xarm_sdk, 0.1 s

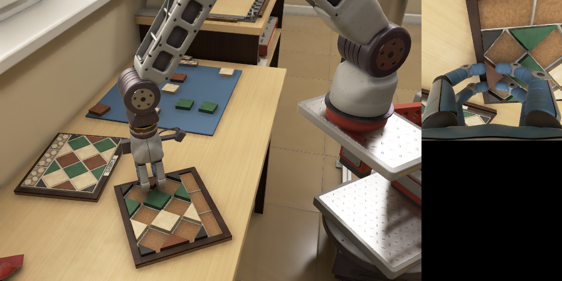R 877 -69 17, -1 0 -100, 16 99 0, 13, tips 18 -16 130, 18 14 130, -18 13 131, -18 -14 131. Base. Camera 1085 645 670, -37 -72 -59, -89 46 0
arm.set_servo_cartesian([877.4, -68.8, 16.6, -179.8, -0.4, 170.6])
arm.set_gripper_position(90)
arm.move_thumb(18.3, -15.7, 130.3)
arm.move_index(18.4, 13.7, 130.4)
arm.move_middle(-18.4, 13.2, 130.5)
arm.move_ring(-18.4, -13.7, 130.6)
base.move(0.0, 0.0, 0.0)

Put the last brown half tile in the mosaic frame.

arm.set_servo_cartesian([877.5, -68.5, 14.7, -179.8, -0.4, 170.6])
arm.set_gripper_position(0)
arm.move_thumb(18.3, -12.7, 129.3)
arm.move_index(18.4, 8.4, 127.6)
arm.move_middle(-18.4, 8.2, 127.5)
arm.move_ring(-18.4, -8.7, 128.6)
base.move(0.0, -0.1, 0.0)
